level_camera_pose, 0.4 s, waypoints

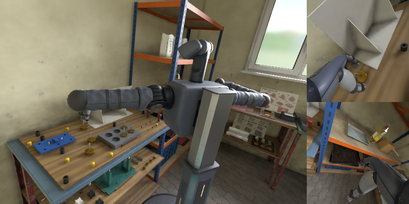R 486 403 1310, 0 100 0, -47 0 88, 96, tips 15 -12 123, 21 106 124, 4 106 125, -13 107 122, -28 104 102. L -402 533 1001, 1 100 0, 36 0 -93, 59, tips 15 -10 125, 24 -84 125, 7 -84 125, -10 -40 66, -22 -39 59. Base. Camera 632, 4 33 94, 99 -12 0
R622601577500600500453500588096t500500500i500500500m500500500r500500500l500500500 L399633500501600500536500407059t500500500i500500500m500500500r500500500l500500500 B500500500

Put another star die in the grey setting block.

L393634502500600500544500410059
